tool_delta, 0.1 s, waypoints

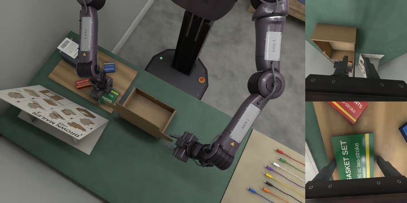R -209 1151 404, 0 100 0, 50 0 87, 104. L 105 1018 143, -61 71 36, -51 0 -86, 40. Base. Camera 1974, 3 95 30, 100 -3 0

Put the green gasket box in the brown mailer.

R500500500500500502498 L500500499499500499500 B500500500
